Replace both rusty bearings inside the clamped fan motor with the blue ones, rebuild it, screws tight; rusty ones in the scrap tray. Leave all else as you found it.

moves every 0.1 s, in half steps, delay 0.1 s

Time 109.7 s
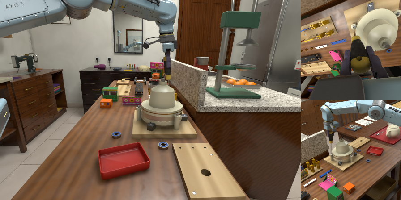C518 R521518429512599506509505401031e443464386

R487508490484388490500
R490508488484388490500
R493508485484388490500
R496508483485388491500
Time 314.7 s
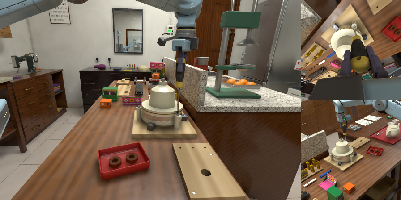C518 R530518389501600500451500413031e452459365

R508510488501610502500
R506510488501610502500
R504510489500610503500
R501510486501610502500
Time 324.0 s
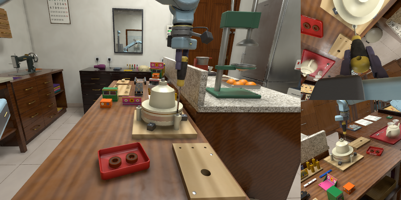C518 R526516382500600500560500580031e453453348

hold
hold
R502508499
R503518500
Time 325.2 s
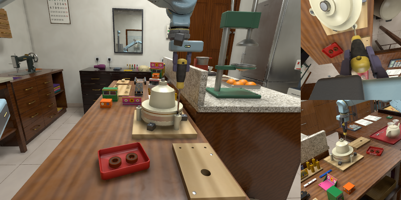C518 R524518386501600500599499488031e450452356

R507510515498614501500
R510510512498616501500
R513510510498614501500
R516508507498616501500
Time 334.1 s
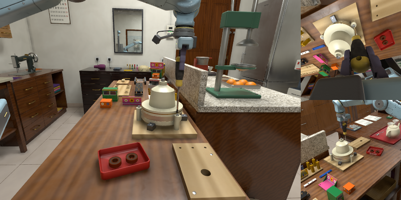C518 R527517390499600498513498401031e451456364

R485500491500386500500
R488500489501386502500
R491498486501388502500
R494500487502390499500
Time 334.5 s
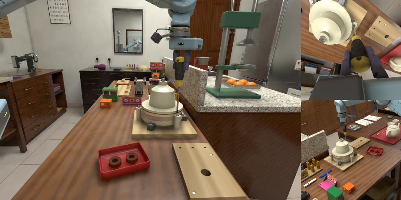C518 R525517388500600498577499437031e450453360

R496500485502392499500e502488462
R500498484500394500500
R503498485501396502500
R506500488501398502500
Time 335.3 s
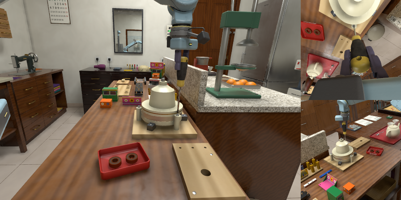C518 R526517382502600500561498580031e452452348

hold
hold
R502510499
R500520497500508500500
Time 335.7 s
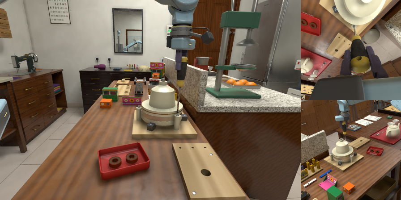C518 R526517383502600501557498582031e452452348

R496518501500540500500
R491508508500576500500
R492508512498596501500
R493508513498598501500
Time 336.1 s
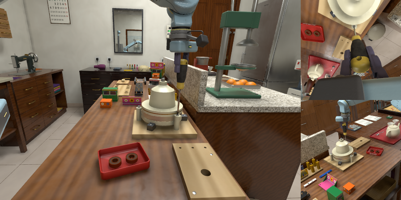C518 R525519383503600501584498555031e451451350

R495508517498598501500
R498508517498598501500
R501508517498598501500
R504508515498596501500
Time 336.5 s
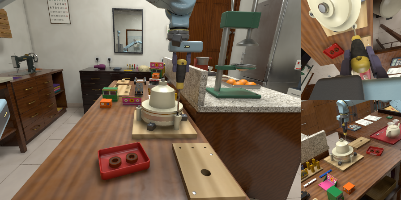C518 R524519386502600499600498494031e450451355

R504508512498586501500
R506508508498574501500
R508508506500570500500
R508508506498566501500
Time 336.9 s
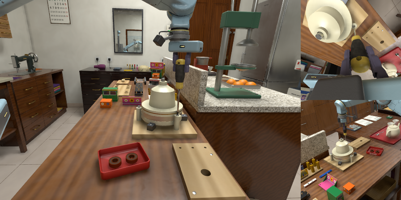C518 R525519389501600498577498437031e450453360

R505508503498550501500
R499500498500488500500
hold
hold
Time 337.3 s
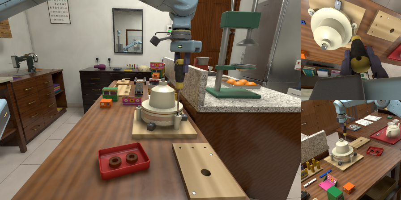C518 R526519389500600498564498423031e450454362

hold
hold
R497506500
R496510498500504500500
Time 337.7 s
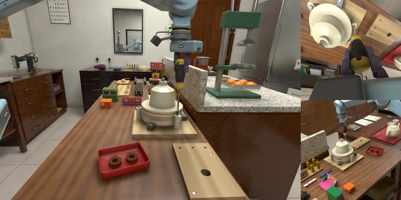C518 R526519389500600498564498423031e450454362

R498510501498524501500
R504510505498544501500
R507510505498550501500
R506510501500546503500
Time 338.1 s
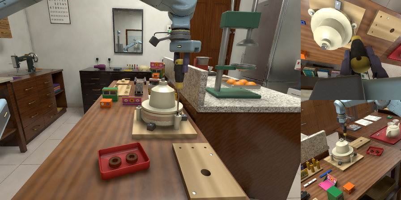C518 R526519390501600498548497412031e450455364

R503510500500532503500
R500510500
hold
hold
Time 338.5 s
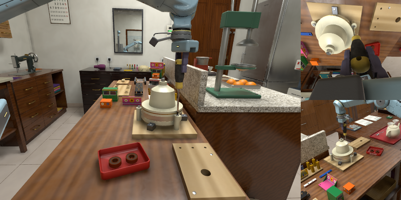C518 R527519390501600498533497406031e450456365

R499504498500500503500
R499498498500496503500
R499486498
R493474498500494503500
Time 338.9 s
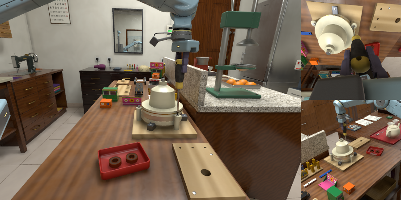C518 R527519390500600498535498406031e450456364

R478470492500480500500
R460470486500458500500
R438466481501430502500
R425468481503406500500
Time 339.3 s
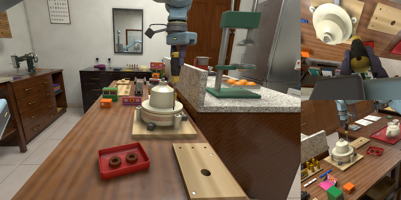C518 R518511387500600498562498421031e444444360

R422474486503394500500
R427480495501390502500
R434490505501388502500
R442494511500392500500
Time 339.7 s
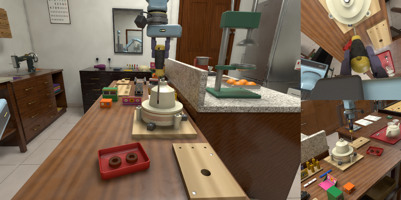C518 R503507386501600499600499491031e433431351

R447500520502390499500
R456506531502390499500
R463514543500390500500
R469520551500396500500
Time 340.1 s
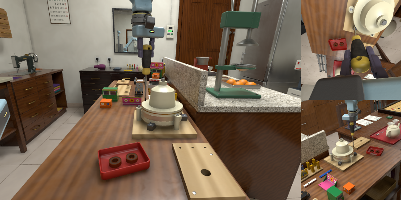C518 R494508391502600500581498559031e430427348

R478524549500420500500
R488524539502448499500
R495524522502474499500
R498522507
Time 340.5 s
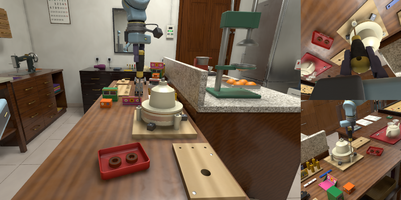C518 R489513401502600501540498592031e432429350

R500514500501500502500
hold
hold
hold
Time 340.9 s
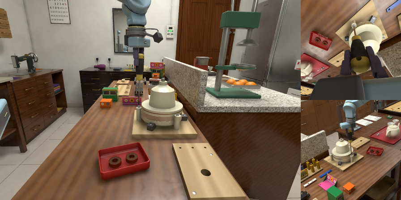C518 R489516401502600501539498592031e434431350

R500512500
R500522500
R501518502
hold
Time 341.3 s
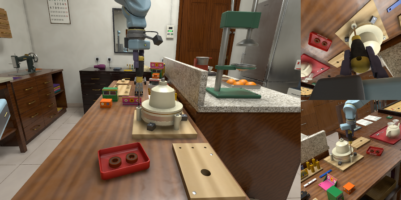C518 R489518401502600501539498592031e434431350

hold
R495508504500542500500
R489508506499586498500
R489508512499604498500
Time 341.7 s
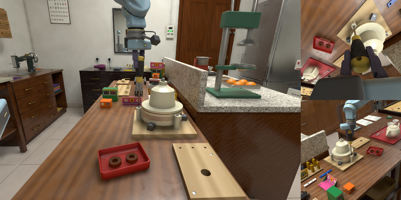C518 R489518401502600501557498582031e434431351

R490508513497608500500
R494508515499610498500
R497508518499612498500
R501508517500612500500
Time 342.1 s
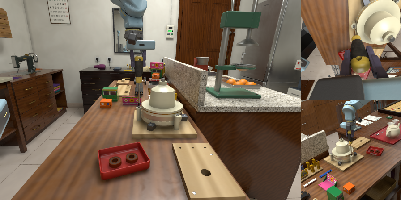C518 R487518404503600499599497516031e429429359

R505508516500612500500
R509508514500612500500
R513508513500618500500
R514508511500620500500
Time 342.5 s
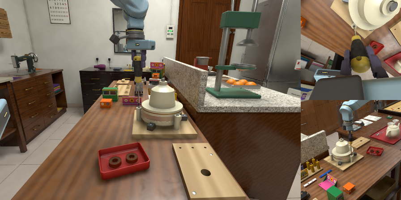C518 R488518408500600498571498430031e427431369

R516508507497622500500e500516531
R517508505497622500500
R519506498500620500500
R518506493500620500500
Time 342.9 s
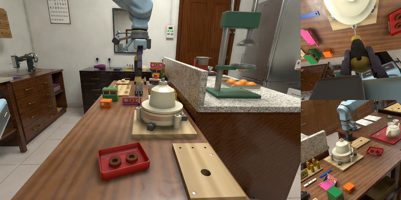C518 R491518409499600498501498400031e426433374

R516506492497622500500
R512506490497620500500
R510506487497622500500
R507506484498622501500
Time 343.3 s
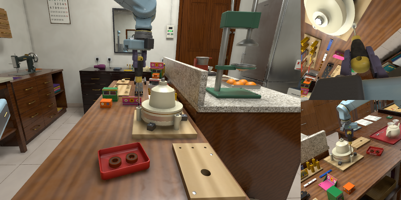C518 R494518407498600500422499437031e425436379

R505506483498618501500
R500506484498618501500
R496506485498622501500
R494502489498606501500
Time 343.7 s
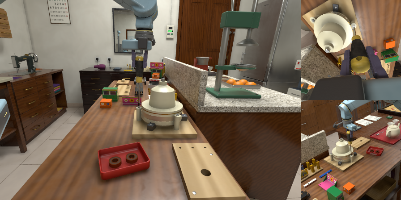C518 R495518404499600502402498520031e422437385

R496492495500564500500
R498484501500506500500
R503484507503444500500
R504494512500400500500
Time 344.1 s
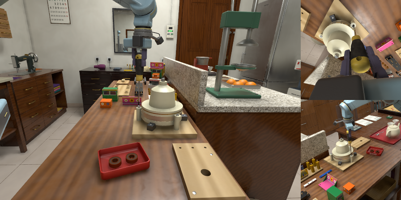C518 R494516403499600502408498538031e420437387

R503500516500384500500
R498500517500384500500
R495500517501382502500
R491500515501382502500
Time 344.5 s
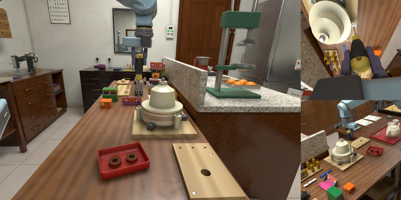C518 R494516407498600500411498454031e424436381

R488500510500380500500
R485498507500380500500
R484500505500382500500
R484500503500382500500
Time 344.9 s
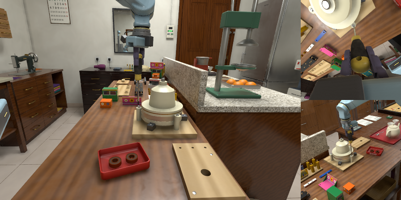C518 R491516409498600498480498402031e425433375

R483498498500382500500
R483500495500382500500
R485500491501380502500
R487500487501380502500
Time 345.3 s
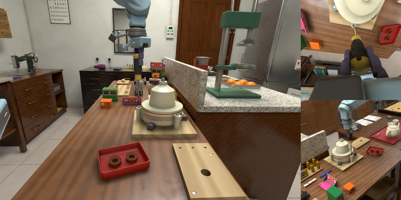C518 R488516408500600497564498423031e426431369

R490500485500386500500
R494500487500388500500
R499498486500390500500
R502498483501390502500
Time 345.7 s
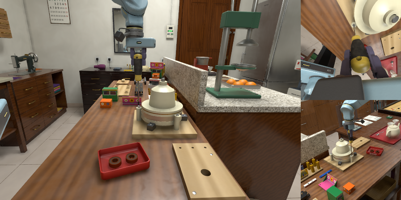C518 R487516405502600498600498497031e428429361

R503500485501390502500
R507500487501392502500
R510500490502394499500
R511500491502398499500
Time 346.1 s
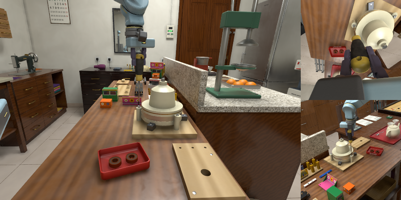C518 R488516402502600500577498563031e431429355

R509500492501416502500
R505500496501458502500
hold
hold
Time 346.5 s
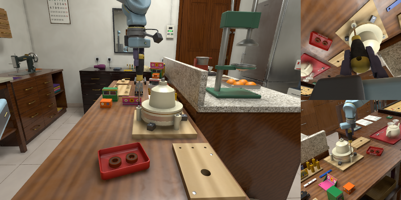C518 R489516401502600501539498592031e434431350

R500500500500500500500
R502504499
R500514500
R498518501500520500500
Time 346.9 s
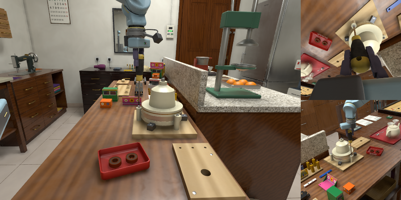C518 R489517401502600501539498592031e434431350

R494512505499560498500
R488508507499592498500
R489508512499606498500
R491508515499608498500
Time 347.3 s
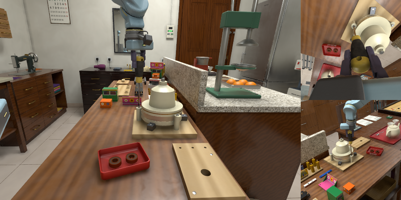C518 R488518402503600500578497563031e432430354

R495508517497608500500
R498508517500608500500
R503508516500610500500
R505508516500612500500
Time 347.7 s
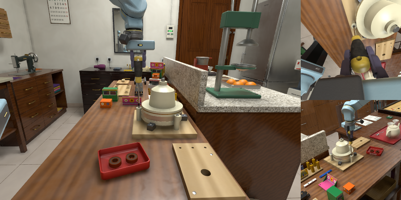C518 R487518406502600498597497477031e428430364

R510508515500614500500
R513508513500620500500
R516508510500622500500
R518508506497622500500
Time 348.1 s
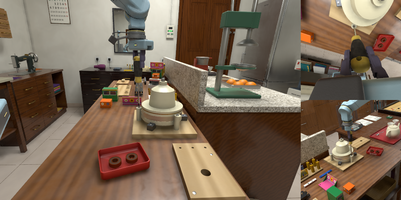C518 R489518408500600498555498417031e427431370

R518508500499620498500
R517508496499620498500
R518506493499622498500
R515508490497622500500
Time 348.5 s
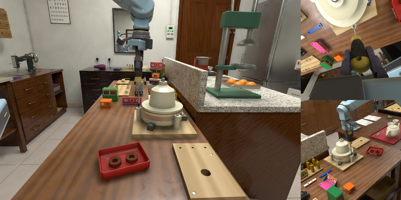C518 R493518408498600499459498409031e425435378

R513506487498620501500
R510506484498620501500
R505506483498622501500
R500506484497620500500
